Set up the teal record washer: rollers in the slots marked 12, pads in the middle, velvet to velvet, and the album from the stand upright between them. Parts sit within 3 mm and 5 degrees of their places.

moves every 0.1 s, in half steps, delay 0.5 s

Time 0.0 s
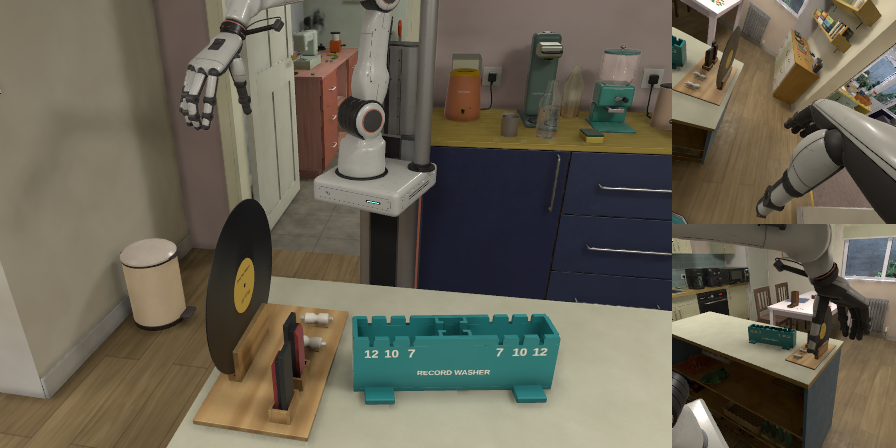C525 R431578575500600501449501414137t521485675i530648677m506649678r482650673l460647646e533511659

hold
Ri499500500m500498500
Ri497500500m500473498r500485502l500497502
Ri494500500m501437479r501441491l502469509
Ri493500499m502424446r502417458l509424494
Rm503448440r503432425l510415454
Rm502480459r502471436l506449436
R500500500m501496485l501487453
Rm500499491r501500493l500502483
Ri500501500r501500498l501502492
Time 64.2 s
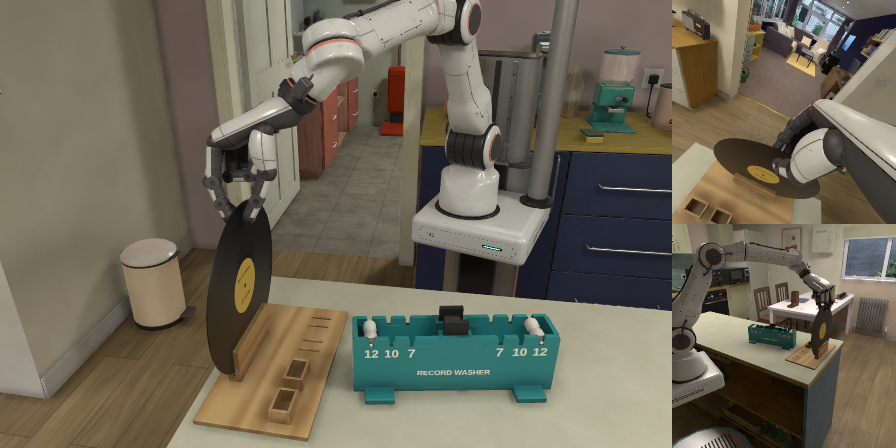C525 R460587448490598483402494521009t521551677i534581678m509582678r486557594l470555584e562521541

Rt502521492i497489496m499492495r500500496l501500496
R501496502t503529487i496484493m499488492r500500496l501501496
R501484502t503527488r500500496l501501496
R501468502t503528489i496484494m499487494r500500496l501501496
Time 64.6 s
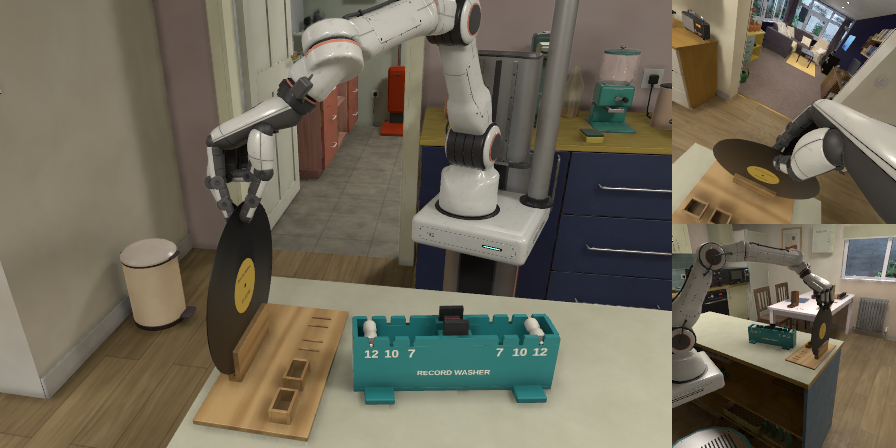C525 R459587448490598483402494521000t521555677i534576679m509576678r486557594l470555584e561521541

R502444504r500501496
R502430504r500501496l500501497
R504422503500498500500t504528488r500501496l500501497
R509426500500494500500
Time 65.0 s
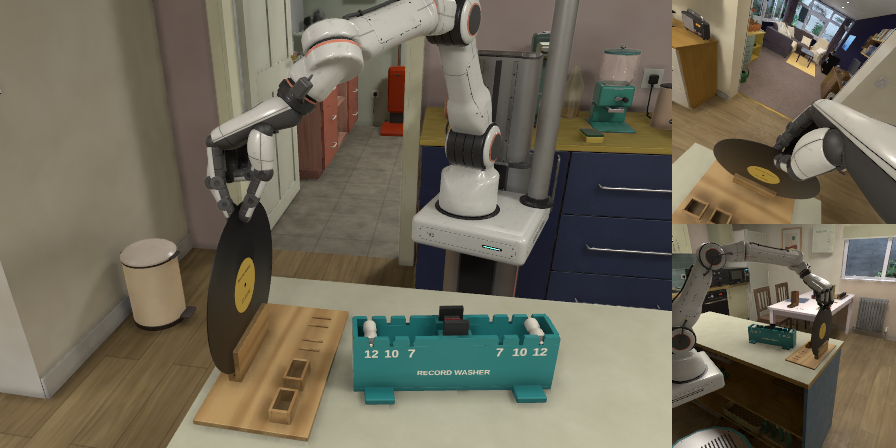C525 R459587448490598483402494521000t521557676i534575678m509575677r486557590l470556581e561521541

R529436498500482500500r500501497l500501497
R547444495498470501500
R561450494498464501500r499502498l500501498
R562456493498464501500
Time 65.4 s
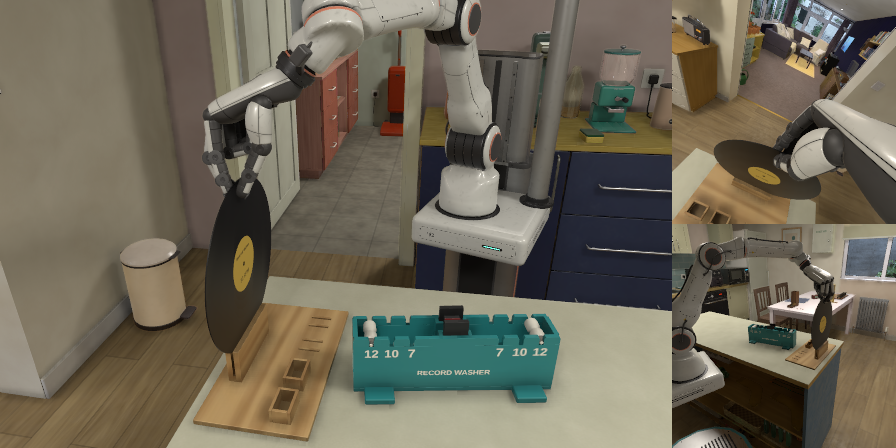C525 R459575448490598482402494521000t521557676i533574679m509575677r486557585l470557576e562521541

R560462492498464501500
R561462494497462499500r500502499
R560462497499460498500
R559464495499462498500
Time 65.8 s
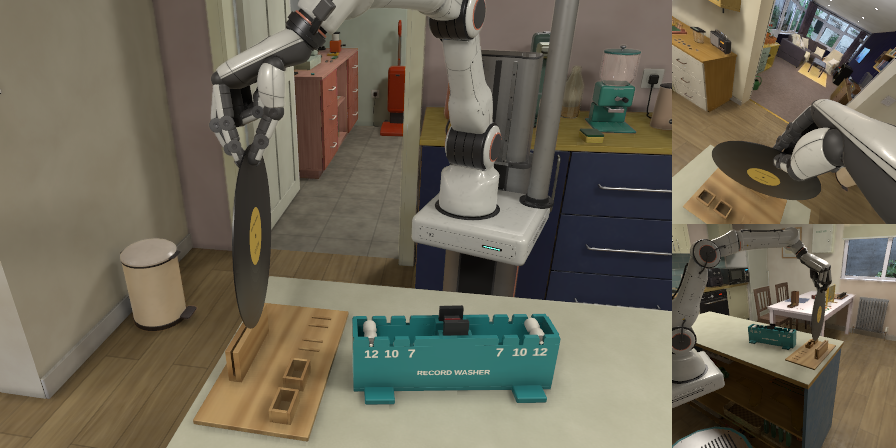C525 R467561447493598481400493505000t521557676i533574678m509575678r486558581l469559573e565519544

R558472493499462498500
R559478495498462496500
R563482495498462496500
R562488493499462498500
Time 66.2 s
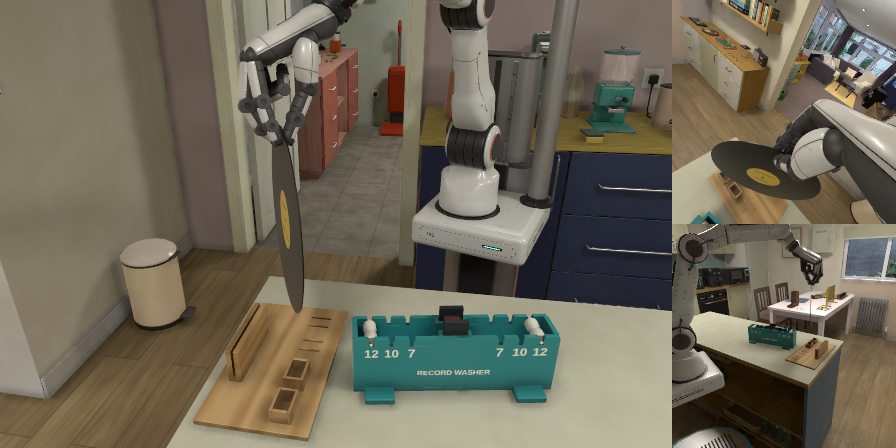C525 R481553445498598479403493477000t521557676i533574678m509575678r486560580l469559572e571514553

R566494491499462498500
R566498491499462498500
R568498490499462498500
R568500488501462497500
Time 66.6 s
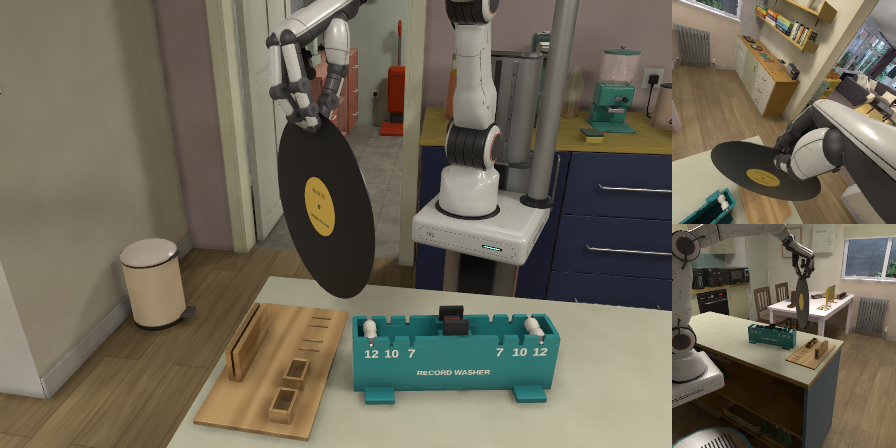C525 R494548443505598480414494449000t521557676i533574678m509575678r486561580l469559572e575512558

R568504488501462497500
R567504489499462498500
R569504489499462498500
R571504488499462498500
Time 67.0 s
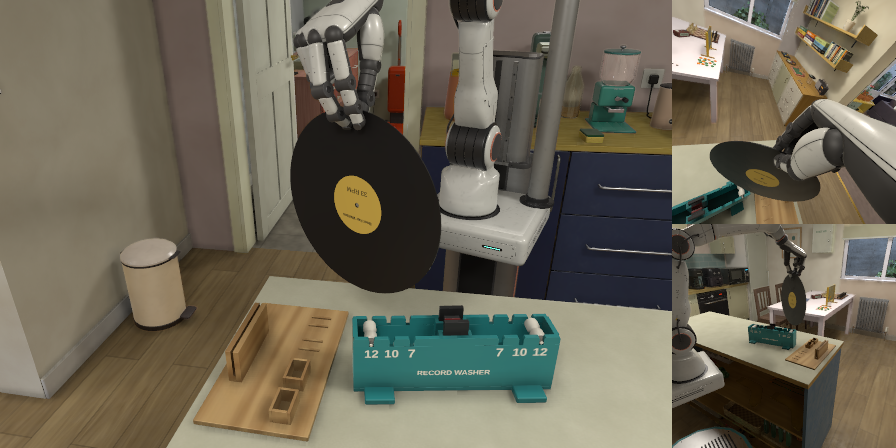C525 R509547440510598482432494427000t521557676i533574678m509575678r486561580l469559572e578511562

R567506489501462497500
R564508488501462497500
R561512487499464498500
R558516489499468498500
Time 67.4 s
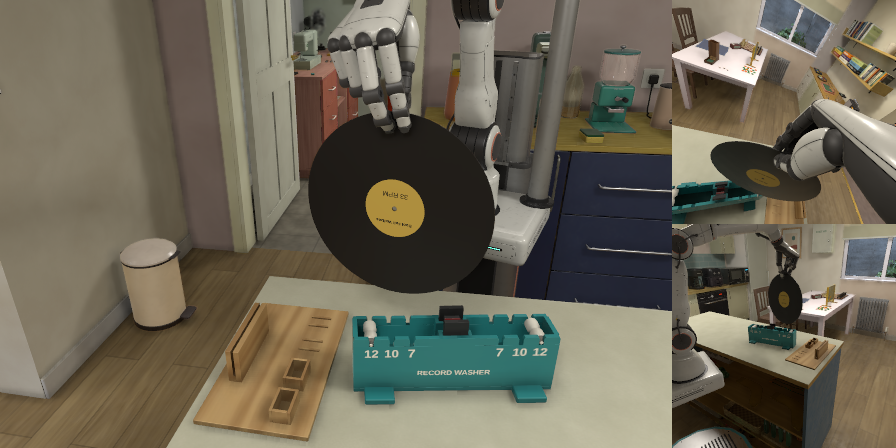C525 R524548437514598487456494410000t521557676i533574678m509575678r486561580l469559572e579511563

R540516494501474497500
R522512499500484496500
R507506501
R502502504499498498500
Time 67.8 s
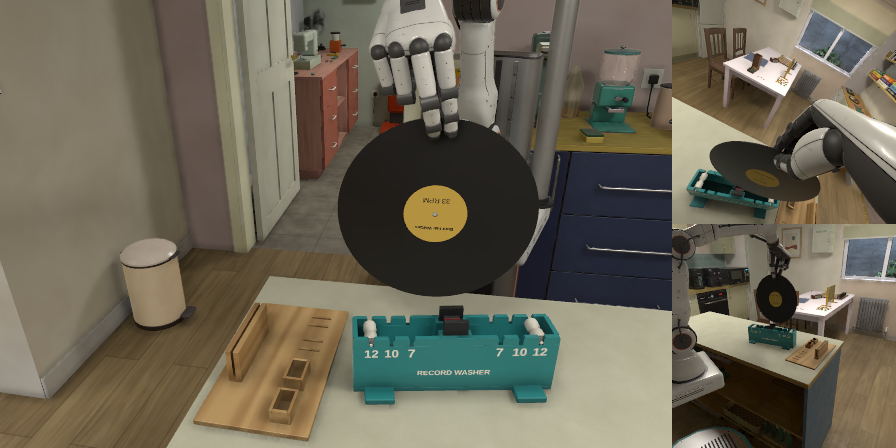C525 R539550434517598492484494401000t521557676i533574678m509575678r486561580l469559572e579511561

hold
hold
R499496503
hold
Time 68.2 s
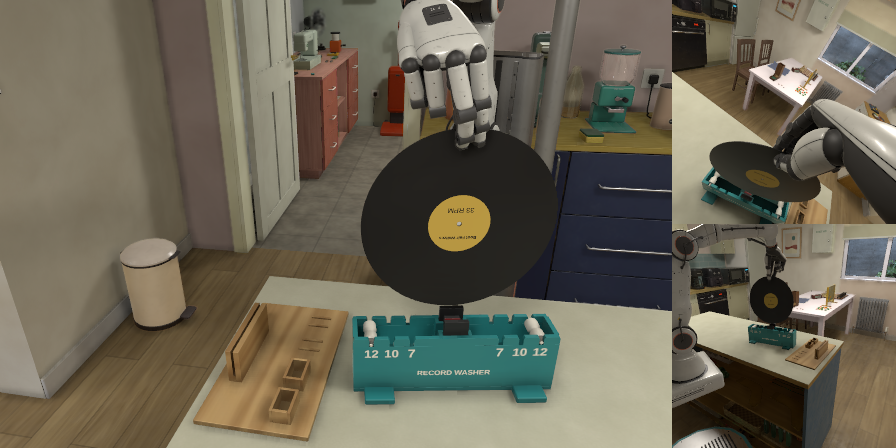C525 R547553432519598494500494400000t521557676i533574678m509575678r486561580l469559572e578512559

Ri497486494m498487493
hold
R497496504
hold
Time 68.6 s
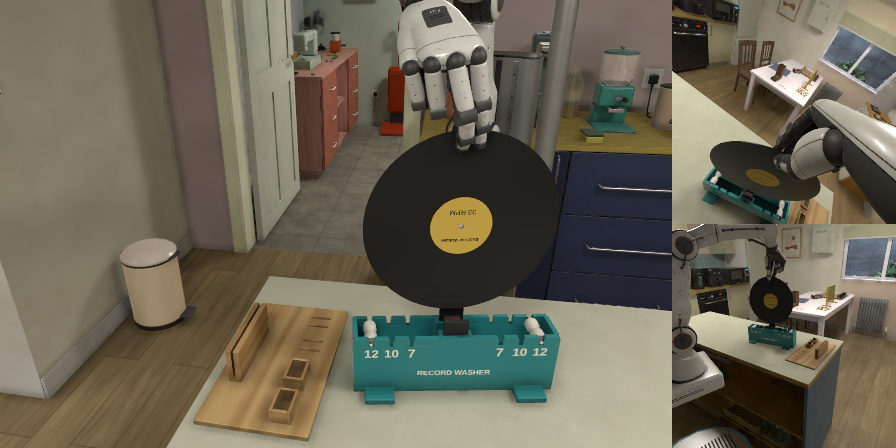C525 R547553432520598494501494400000t521557676i533574678m509575678r486561580l469559572e578512559

R500498504
hold
R501498502500502500500
R502500499500506500500
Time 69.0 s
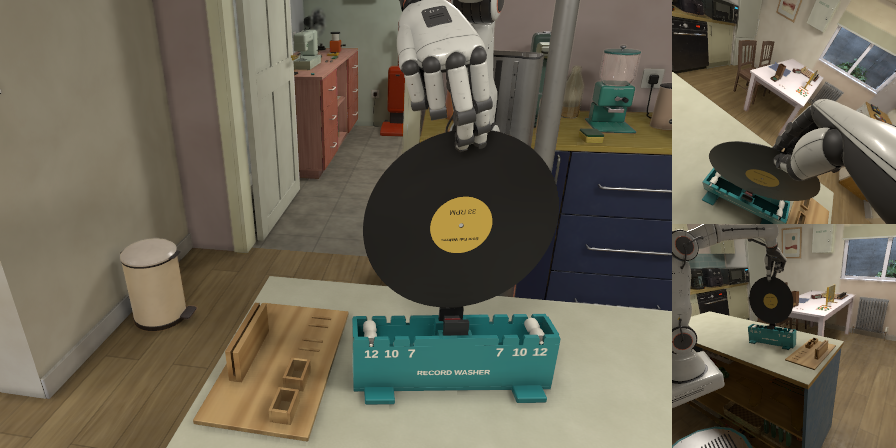C525 R547553432520598494501494400000t521557676i534574678m508575678r486561580l469559572e578512558

R502502499500508500500
R502502499500510500500
R500506500500508500500
R499512503
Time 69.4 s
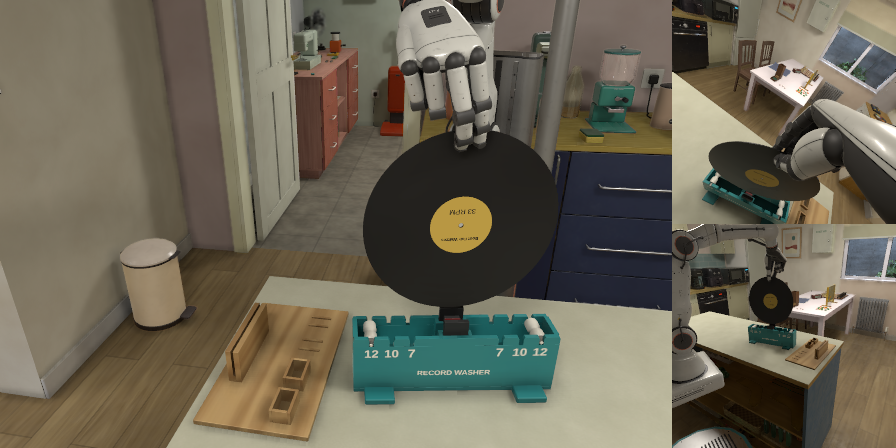C525 R547553433520598494501494400000t521557676i534574678m508575678r486561580l469559572e578512559

R499516503
R499518503
R500518504
R500516504
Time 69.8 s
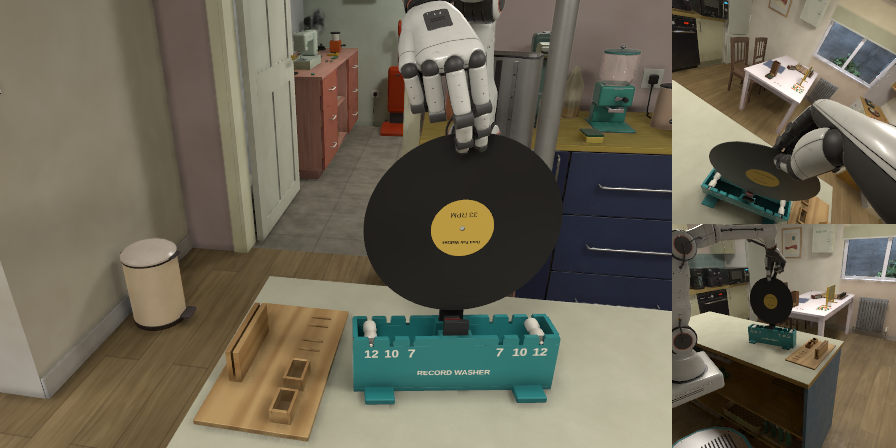C525 R547554431520598493494494400000t521557676i534574678m508575678r486561580l469559572e579512559

R499520503
R501524502
R501526502
R500526504
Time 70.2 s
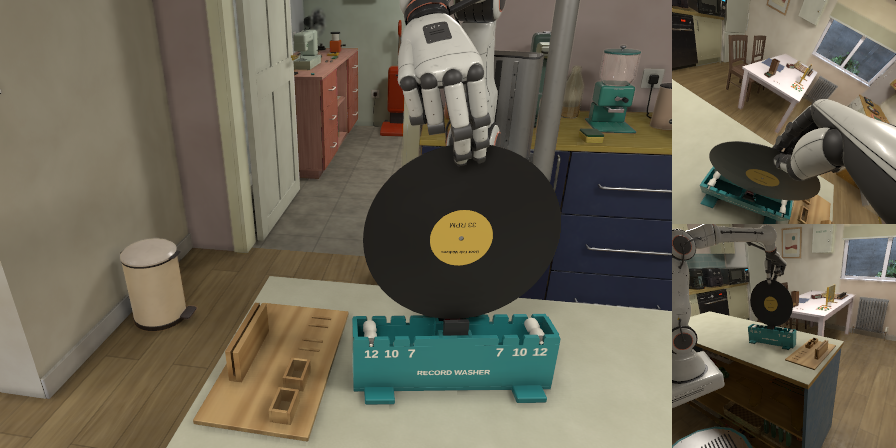C525 R547559431519598493494494400000t521557676i534574678m508575678r486561580l469559572e579511560

R499522503
R499512503
hold
hold
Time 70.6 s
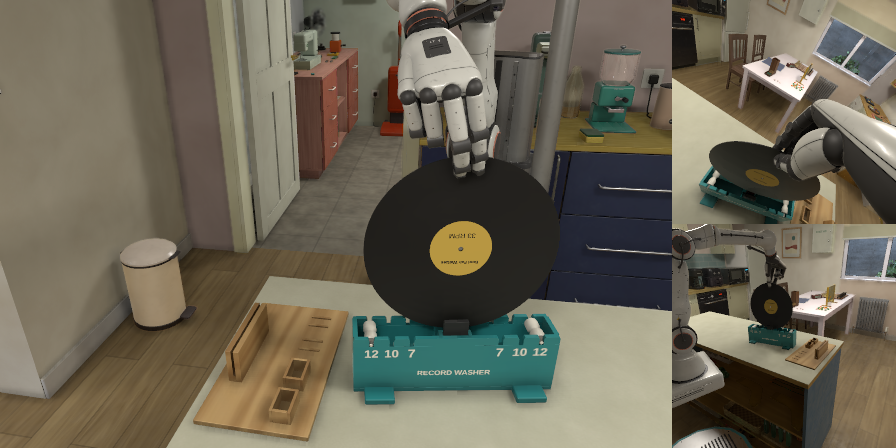C525 R547563431519598493494494400000t521557676i534574678m508575678r486561580l469559572e580511561

R500512504
R499524507498500501500
R499536507
R499544507
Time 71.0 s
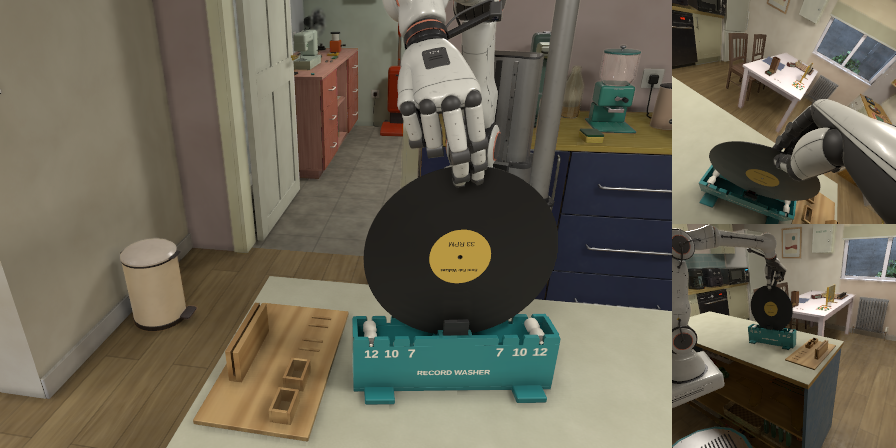C525 R547567432519598493494494400000t521557676i534574678m508575678r486561580l469559572e580511561

R500550504
R500554504
R499550503
R499544503
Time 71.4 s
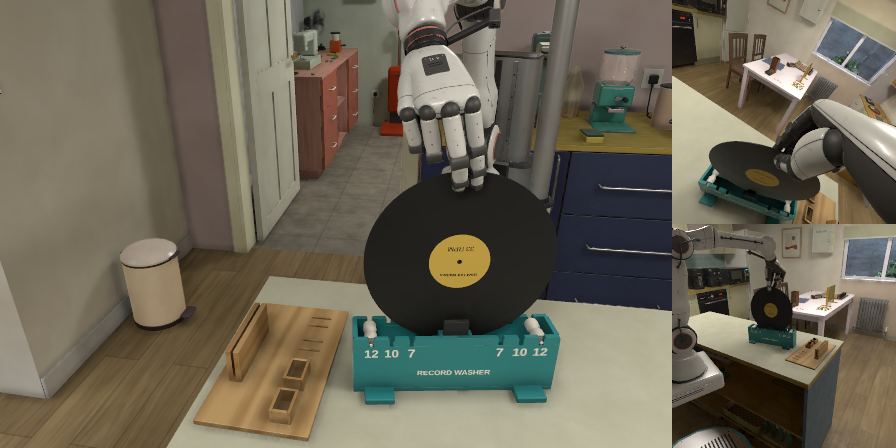C525 R547570432519598492494493400000t521557676i534574678m508575678r486561580l469559572e580511562

R499536503
R500526504
R500514504
R501514502500500500500
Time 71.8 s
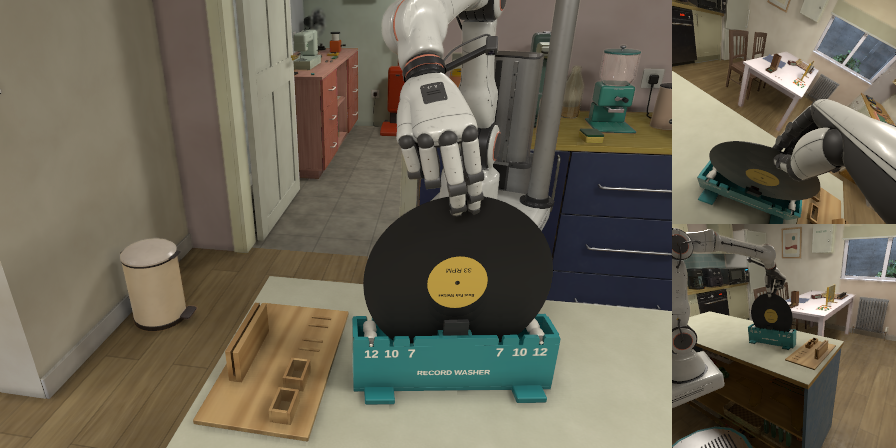C525 R547580433519598492494493400000t521557676i534574678m508575678r486561580l469559572e580511562

R501514502
hold
Rt502521492i497490496m500490495
R501512502t501507498i499496499m500497499
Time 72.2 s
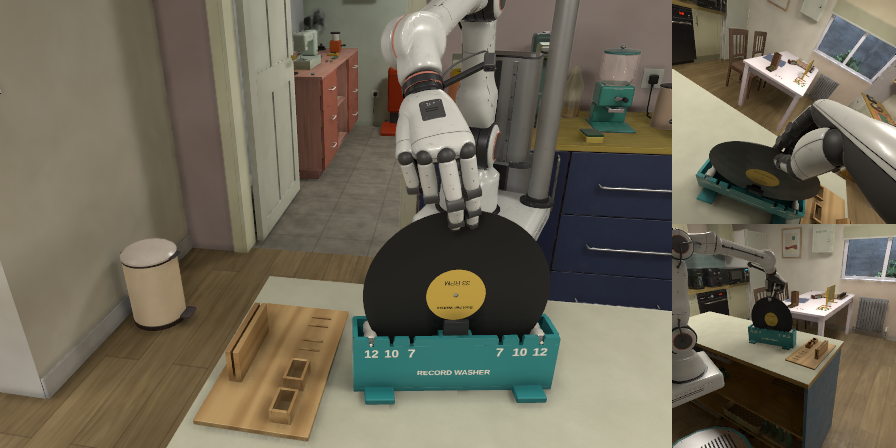C525 R547585433519598492494493400000t521557676i534573678m508575677r486561580l469559572e580511562

R501508502t500499500i500501500m499500500
R501504502t500499500i500501500m499501500
R502500504t500499500i500502500m500502500
R502498504t500498500i500502500m500502500
R501496502i500502500m500502500
R499486503t500492500i500510500m500507500r500499502l500499502
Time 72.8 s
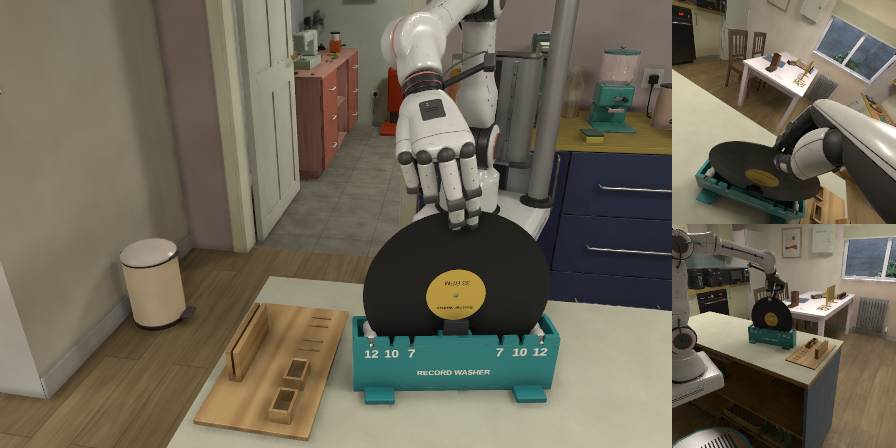C525 R547585433519598491494492401000t521557676i534574678m509575678r486561580l469559572e580511562

R499474503t500487500i500516501m500513500r500499505l501497508
R499454503t500483500i499516500m500516500r500498505l500499506
R499434503t500483500i499516499m501517500r500498509l500499503
R499428503t500487500i500513499m501514500l501500502
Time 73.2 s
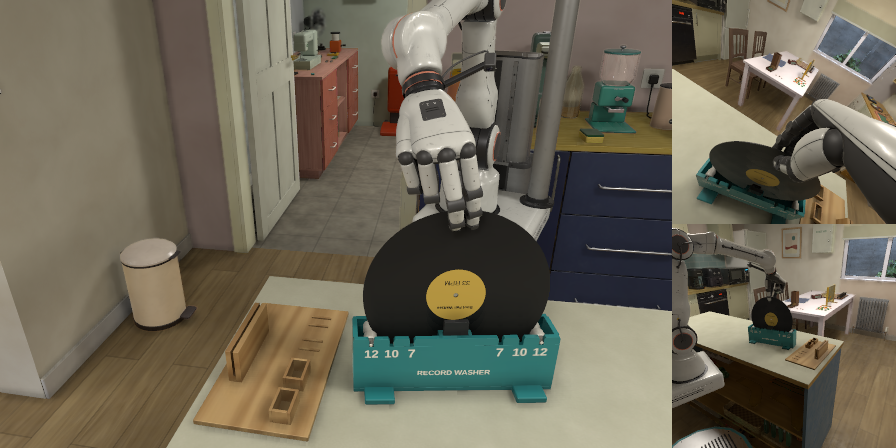C525 R547585433519598492494493400002t521554676i534576679m508578678r486561580l469559572e580511562

R499430503r500499507l501500502
R501448502i500504500r500500503l501500502
R501468502r500499502l500500502
R501486502l500500502
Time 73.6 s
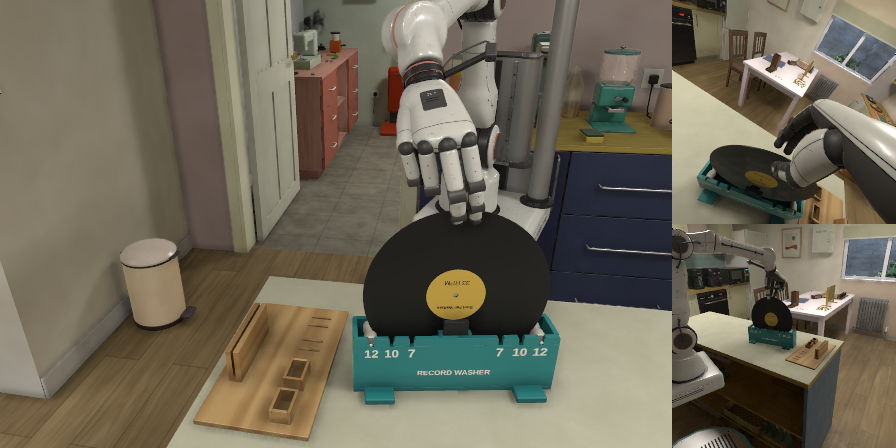C525 R547579433519598492494493400029t521541676i534591679m508591678r486560585l469557578e581511562

R499496503l500500502
Rl501500502
Rl501499502
hold
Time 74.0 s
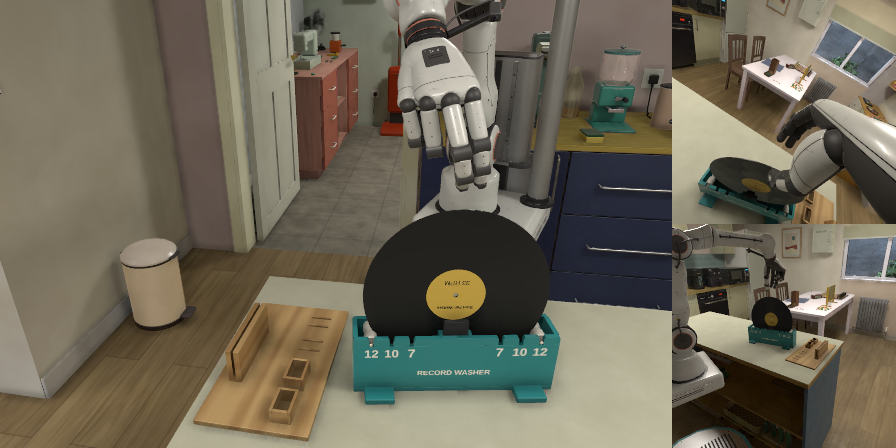C525 R547565433519598492493493400055t521529676i534604678m509604678r486558593l469557580e581511563

hold
hold
hold
hold
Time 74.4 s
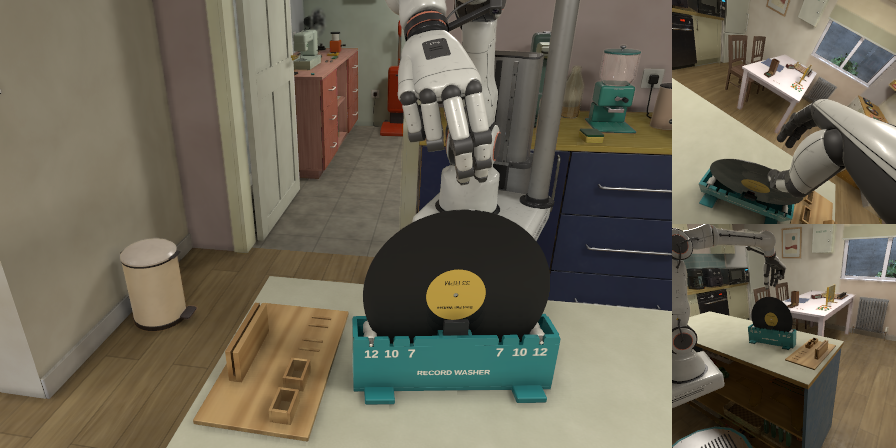C525 R547564433519598492494493400055t521528676i534605678m509605678r486557594l469557583e581511563

hold
hold
hold
hold
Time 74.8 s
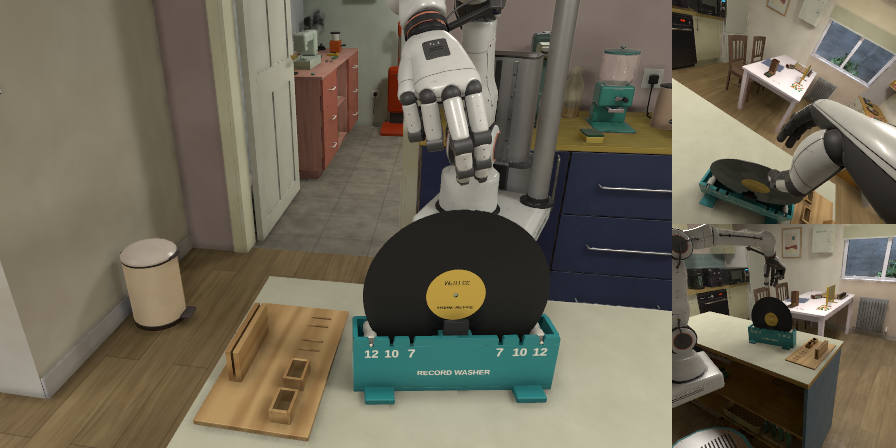C525 R547564433519598492494493400055t521528676i534605678m509605678r486557594l470556584e581511563

hold
hold
hold
hold
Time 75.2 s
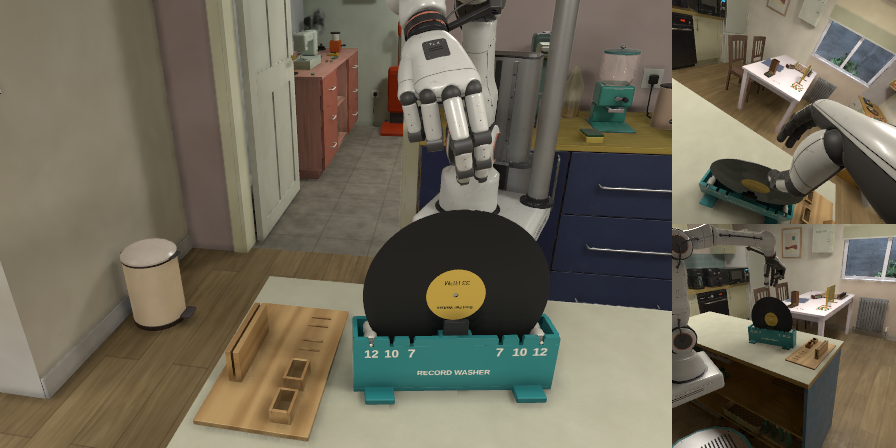C525 R547564433519598492494493400055t521528676i534605678m509605678r486557594l470556584e581511563

done
